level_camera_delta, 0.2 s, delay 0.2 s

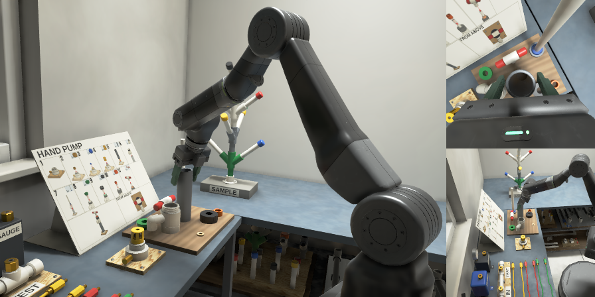R -107 323 1082, -26 93 26, 71 0 71, 70. Base. Camera 476, 1 20 98, 100 -6 0

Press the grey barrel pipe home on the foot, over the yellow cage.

R500500500500500500469 B500500500
